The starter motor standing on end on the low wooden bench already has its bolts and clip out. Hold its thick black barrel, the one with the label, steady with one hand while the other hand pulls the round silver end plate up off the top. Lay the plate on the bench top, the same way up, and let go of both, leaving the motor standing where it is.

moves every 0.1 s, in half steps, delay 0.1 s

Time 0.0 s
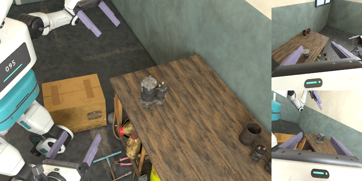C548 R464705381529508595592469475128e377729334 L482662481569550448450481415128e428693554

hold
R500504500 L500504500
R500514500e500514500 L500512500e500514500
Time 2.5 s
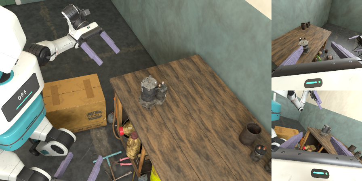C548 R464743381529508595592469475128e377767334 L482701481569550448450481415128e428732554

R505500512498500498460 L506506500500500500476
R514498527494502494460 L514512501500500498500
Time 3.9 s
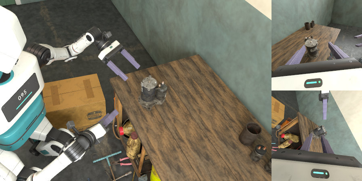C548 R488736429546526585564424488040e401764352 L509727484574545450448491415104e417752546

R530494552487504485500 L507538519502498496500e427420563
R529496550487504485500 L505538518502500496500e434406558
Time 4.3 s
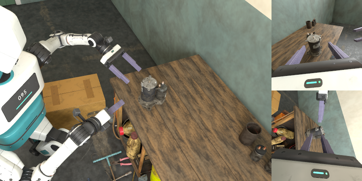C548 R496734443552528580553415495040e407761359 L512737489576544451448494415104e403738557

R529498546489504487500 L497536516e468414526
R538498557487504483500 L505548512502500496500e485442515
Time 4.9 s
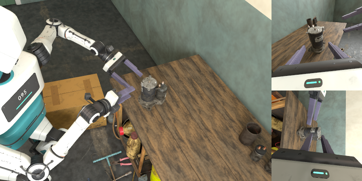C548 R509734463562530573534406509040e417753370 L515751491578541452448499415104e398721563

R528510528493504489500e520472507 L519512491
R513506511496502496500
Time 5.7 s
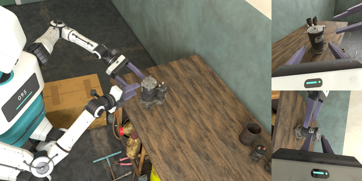C548 R514736468565529570528405514040e422746372 L519753490578541452448500415104e403723563

Re521450457
Re521444459
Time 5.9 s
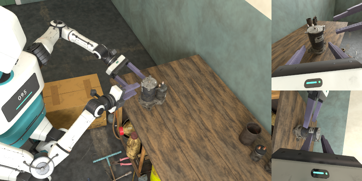C548 R514736469565529570528405514040e424741368 L519753490578541452448500415104e403723563

Re519442463
Re516440469
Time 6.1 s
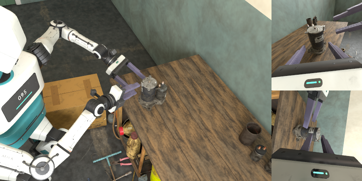C548 R514736469565529570528405514040e426736364 L519753490578541452448500415104e403723563

R500500502e513452483 L504502496
R504502504e506476496 L513504493
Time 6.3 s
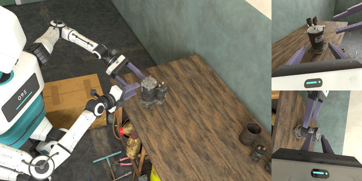C548 R514736469565529570528405514040e428729361 L519753490578541452448500415104e403723563

R509502511e503492510 L525508484
R513502521500498500500e509482521 L538516473
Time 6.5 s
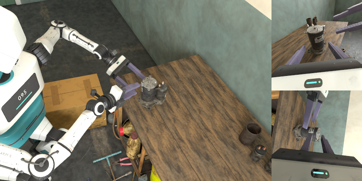C548 R515736469565529570528405514040e429726360 L520754489578541452448500415104e405723562

R518504525e510476527 L548522467
R520504527 L548522467
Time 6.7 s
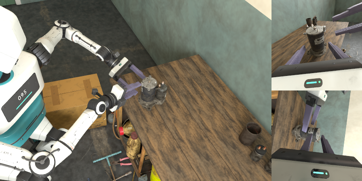C548 R516736471565529570528405514040e430725362 L524755486578541452448500415104e410722562

R520504523 L540518475
R517506519 L529514482500498500500
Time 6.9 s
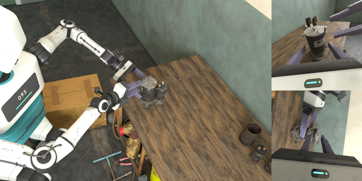C548 R519737474565529570528405514040e431722366 L529758483578541452448500415104e418720561

R513506515 L519510489
R509504511 L510506495
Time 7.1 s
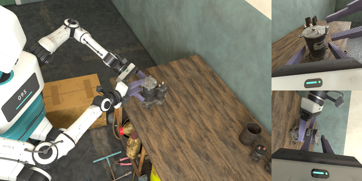C548 R520737476565529570528405514040e431722369 L533759481578541453448500414104e423718559

R507502509 L504504498502500500460
R504502504 L500500498502500500460
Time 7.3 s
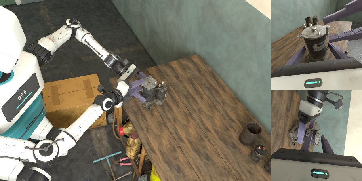C548 R521738477565529570528405514040e431721371 L534760480578541453449500414104e425718559

R502502502 L500500500500500500460
hold
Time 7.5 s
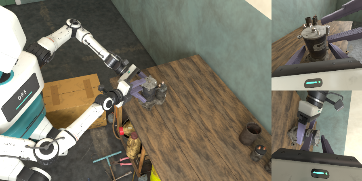C548 R522738478565529570528405514040e431721372 L534760480578541454449501414104e425718559

L500502500500500500476
L502502502500500500500
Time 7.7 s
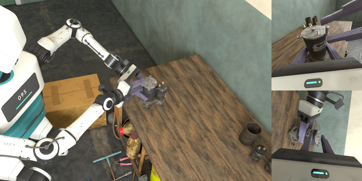C548 R522738478565529570528405514040e431721372 L534760479578541453449500414075e425718559

R500500500500500500469
hold
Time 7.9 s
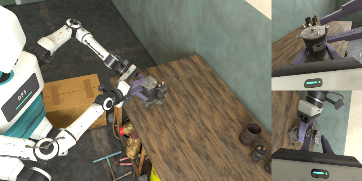C548 R522738478565529570528405514040e431721372 L534760479578541453448500414076e425718559

hold
hold
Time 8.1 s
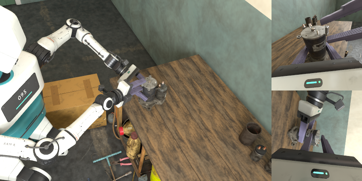C548 R522738478565529570528405514040e431721372 L534760479578541453448500414076e425718559

hold
hold
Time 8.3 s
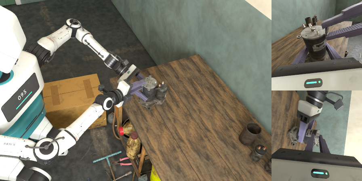C548 R522738478565529570528405514021e431721372 L534760479578541453448501414076e425718559

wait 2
R500498500 L502508502
R500492500 L500516502
R500484500 L500522502
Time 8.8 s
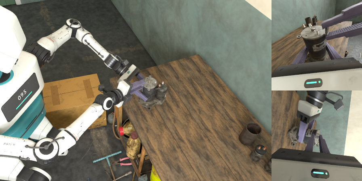C548 R522738478565529570528405514021e431721372 L534760479578541453448501414076e425718559

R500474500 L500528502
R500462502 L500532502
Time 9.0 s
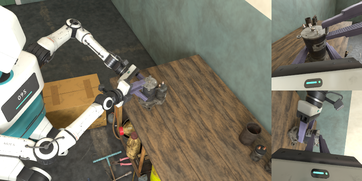C548 R522738478565530570529405514021e431720372 L534760479579540453448501414076e425718559

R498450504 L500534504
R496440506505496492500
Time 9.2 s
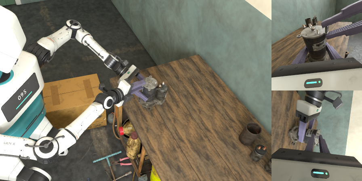C548 R523738478565532569530406515021e432719372 L534760479579539453448501414076e425720559

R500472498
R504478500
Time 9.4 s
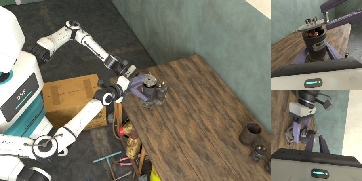C548 R522730478565529570528405514023e432716372 L534760479579538452448500414076e425721558

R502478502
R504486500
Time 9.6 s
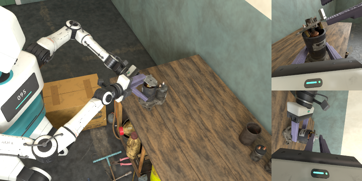C548 R522727478565529571527405514023e432715371 L535760479579538452448500414076e425720559

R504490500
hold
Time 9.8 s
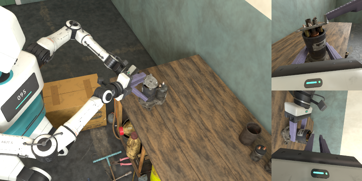C548 R522726478565528571527405514023e432714371 L535760479579538452448500414076e425720559

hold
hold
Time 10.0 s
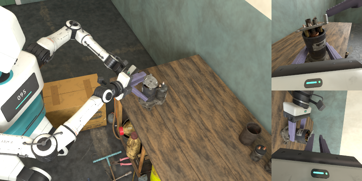C548 R522724478565528571527405513023e433713371 L535760479579538452448500414076e425720559

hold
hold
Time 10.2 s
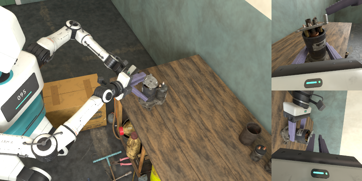C548 R522724478565528571527405513007e433713371 L535760479579538452448500414076e425720559

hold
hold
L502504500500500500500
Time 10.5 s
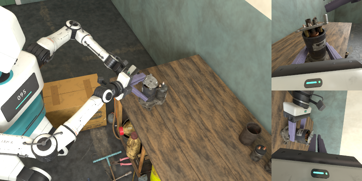C548 R522724478565528571527405513007e433713371 L535760479579538452448500414076e425720559

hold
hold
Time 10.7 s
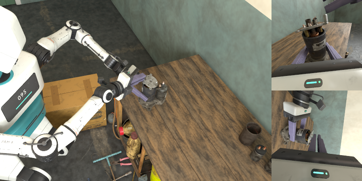C548 R522725478565528571527405513007e433713371 L535760479579538452448500414076e424720559

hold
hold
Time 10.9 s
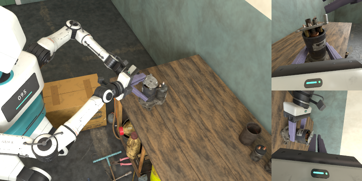C548 R522725478565529571527405513007e433713371 L535760479579538452448500414076e425720559

R500502500500500500533
hold
hold
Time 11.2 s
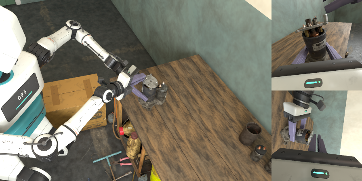C548 R522725478565528571527405514007e433713371 L535760479579538452448500414076e425720559

hold
hold
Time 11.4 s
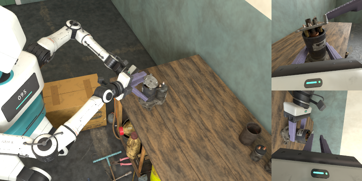C548 R522725478565528571527405514039e433713371 L535760479579538452448500414076e425720559

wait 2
R498500496
R493498489
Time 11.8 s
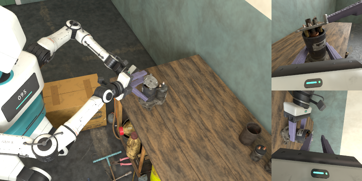C548 R522725478565528571527405514040e433713371 L535760479579538452448500414076e425720559

R493506485506502506500
R499522484513506517500
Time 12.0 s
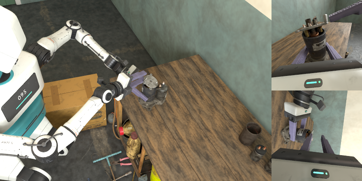C548 R521724477565528571527405513040e432713370 L535760479579538452448500414076e425720559

R509532489517508521500
R514536497517506519500
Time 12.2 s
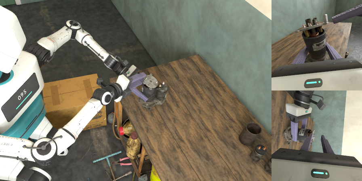C548 R521726475564529571533406509040e432716368 L535760479579538452448500414076e425720559

R516528505511504513500
R515518509504502506500
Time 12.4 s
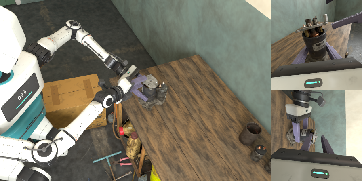C548 R522729475564529571539408503040e432718369 L535760479579538452448500414076e425720559

R511508511
R507504509
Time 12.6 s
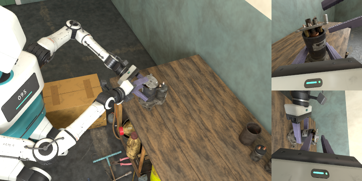C548 R524732476564530571543409500040e432719371 L535760479579538452448500414076e425720559

hold
R502502500
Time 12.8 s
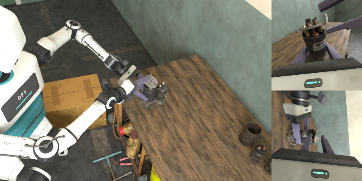C548 R525733477564530571542409500040e432718373 L535760479579538452448500414076e425720559

R502502500500500500469
hold
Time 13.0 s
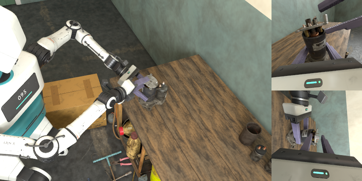C548 R525733477564530571542409500040e432718373 L535760479579538452448500414076e425720559

hold
hold
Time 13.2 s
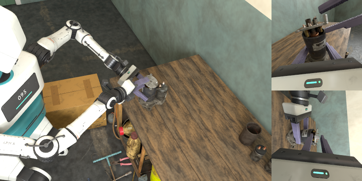C548 R525733477564530571542409500024e432718373 L535760479579538452448500414076e425720559

hold
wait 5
R498500500
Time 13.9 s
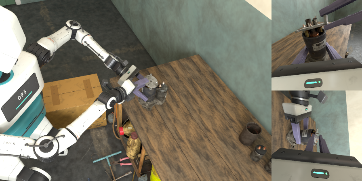C548 R525733477564530571542409500020e432718373 L535760479579538452448500414076e425720559

R498498500
hold
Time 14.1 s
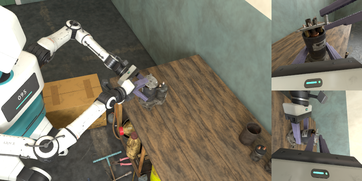C548 R525733477564530571542409500020e432718373 L535760479579538452448500414076e425720559

hold
hold
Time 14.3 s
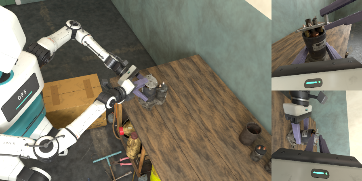C548 R525733477564530571543410500020e432718373 L535760479579538452448500414076e425720559

R500496500500500496500
R500494500499500492500
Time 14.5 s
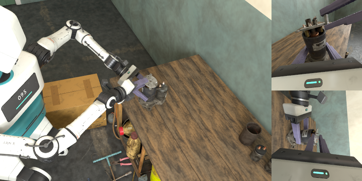C548 R525732477564530571542409500020e432718373 L535760479579538452448500414076e425720559

R500490500497500486500
R498486500496500478500
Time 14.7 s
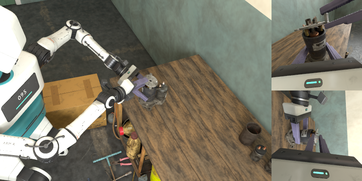C548 R525732477565528571539408501020e432719373 L535760479579538452448500414076e425720559

R498482502494500474500
R498480502494500472500
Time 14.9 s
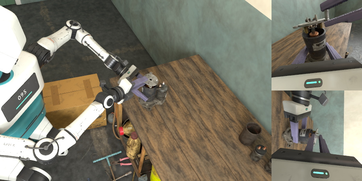C548 R524730477567524570530405503020e431720372 L535760479579538452448500414076e425720559

R496478502494500475500
R496480502495500482500
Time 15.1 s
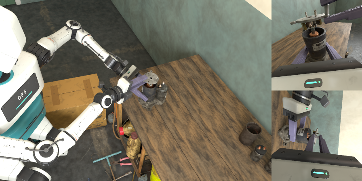C548 R524728477569518570520402505020e431723372 L535760479579538452448500414076e425720559

R496486502499500490500
R496490502
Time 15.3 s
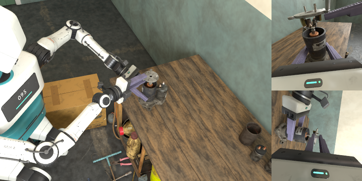C548 R523725477570515569515401507020e430725372 L535760479579538452448500414076e425720559

hold
hold
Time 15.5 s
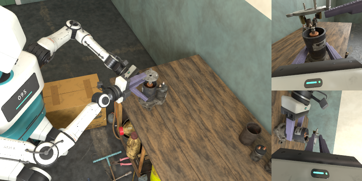C548 R523725477571515569514401507020e430726372 L535760479579538452448500414076e425720559

hold
R505500486500502500500
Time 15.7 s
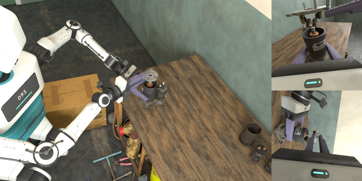C548 R523725477571515569514401507020e430726372 L535760479579538452448500414076e425720559

R512500469500504500500
R522500443500506500500
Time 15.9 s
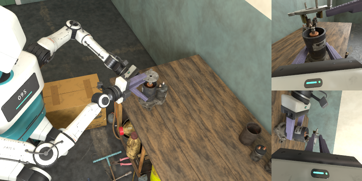C548 R524725475571515568514401507020e430726371 L535760479579538452448500414076e425720559

R530500420500510500500
R533506406500514500500
